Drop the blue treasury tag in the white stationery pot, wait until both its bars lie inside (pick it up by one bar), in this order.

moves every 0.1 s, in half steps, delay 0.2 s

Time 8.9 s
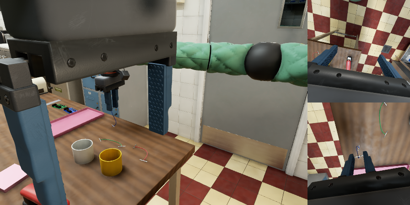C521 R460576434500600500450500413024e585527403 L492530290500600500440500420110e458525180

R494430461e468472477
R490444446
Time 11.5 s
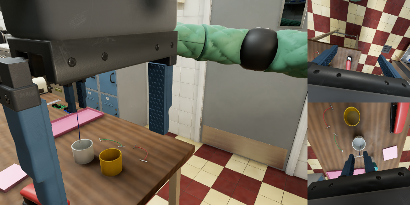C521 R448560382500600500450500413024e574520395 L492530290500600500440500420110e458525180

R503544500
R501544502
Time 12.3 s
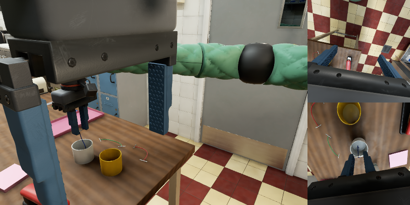C521 R447579383500600500450500413024e574530395 L492530290500600500440500420110e458525180

R503528500
R503516500
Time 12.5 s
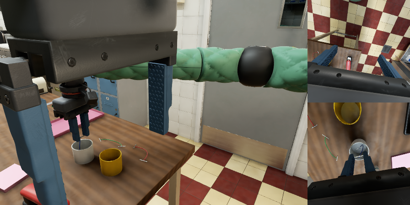C521 R447582383500600500450500413024e574531394 L492530290500600500440500420110e458525180

hold
R504500499
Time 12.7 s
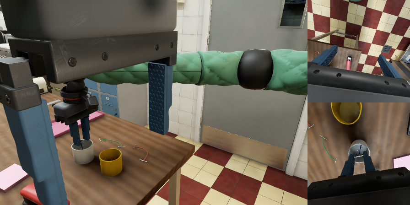C521 R447586383500600500450500413024e574533394 L492530290500600500440500420110e458525180

hold
hold
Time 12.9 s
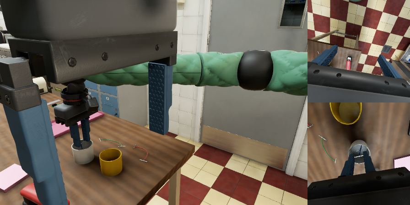C521 R447586383500600500450500413024e574533394 L492530290500600500440500420110e458525180

R502496499500500500508
hold
hold
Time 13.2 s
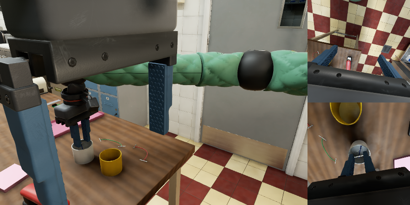C521 R447586383500600500450500413024e574533394 L492530290500600500440500420110e458525180

hold
hold
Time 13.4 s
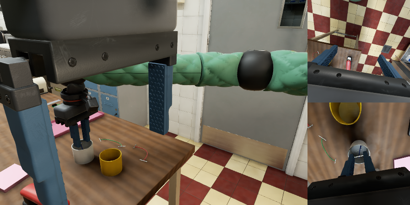C521 R447586383500600500450500413029e574533394 L492530290500600500440500420110e458525180

R504490502
R503482500
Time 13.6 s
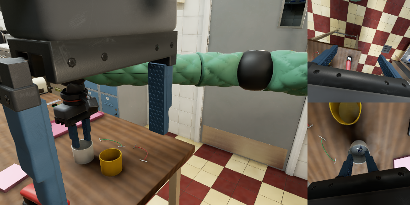C521 R447586383500600500450500413032e574533394 L492530290500600500440500420110e458525180

R503464500
R503448500
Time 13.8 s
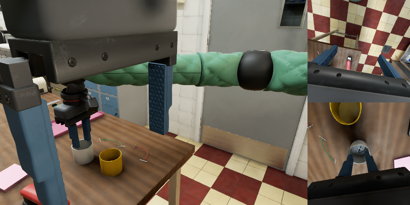C521 R447585383500600500450500413032e574533394 L492530290500600500440500420110e458525180

R503428500
R503418500e483462485
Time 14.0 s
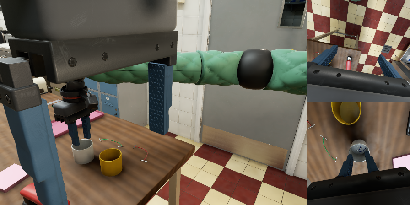C521 R447582383500600500450500413032e574531394 L492530290500600500440500420110e458525180

R504420499
R503430500
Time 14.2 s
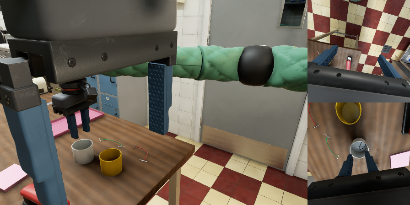C521 R447574383500600500450500413032e574527394 L492530290500600500440500420110e458525180

R502450499
R503466500
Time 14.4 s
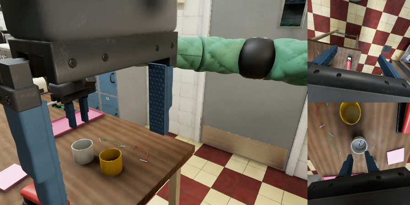C521 R447568383500600500450500413032e574524395 L492530289500600500440500420110e458526181

R504484502
hold
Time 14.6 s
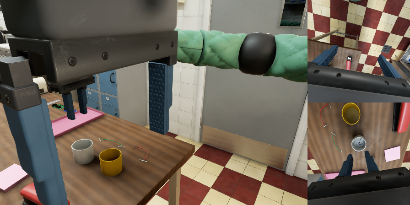C521 R447563383500600500450500413032e573522394 L492530289500600500440500420110e458526181

hold
hold
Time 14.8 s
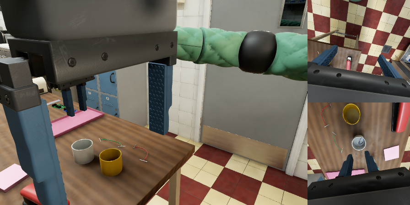C521 R447561383500600500450500413032e573521394 L492530290500600500440500420110e458526181

hold
hold
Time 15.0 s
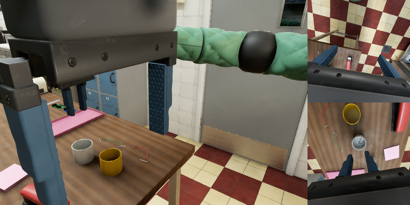C521 R447561383500600500450500413032e573521394 L492530290500600500440500420110e458526181

hold
hold
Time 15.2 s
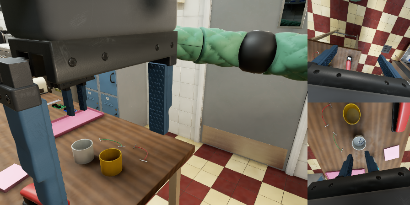C521 R447561383500600500450500413032e573521394 L492530290500600500440500420110e458526181

hold
hold
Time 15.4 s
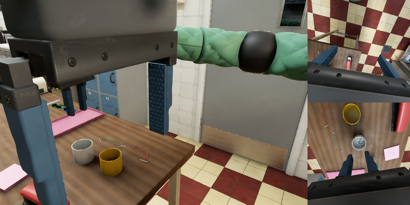C521 R447561383500600500450500413032e573521394 L492530290500600500440500420110e458526181

hold
hold
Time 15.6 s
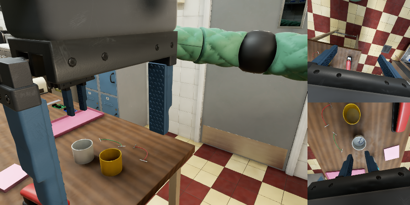C521 R447561383500600500450500413032e573521394 L492530290500600500440500420110e458526181

hold
hold
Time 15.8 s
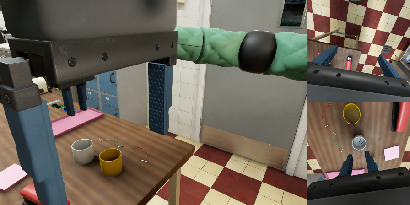C521 R447561383500600500450500413032e573521394 L492530290500600500440500420110e458526181

hold
hold
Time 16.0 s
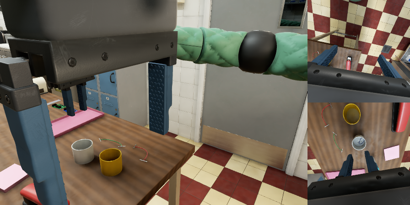C521 R447561383500600500450500413032e573521394 L492530290500600500440500420110e458526181

hold
hold
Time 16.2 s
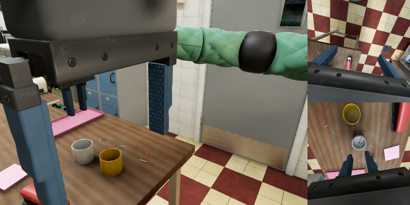C521 R447561383500600500450500413032e573521394 L492530290500600500440500420110e458526181

done
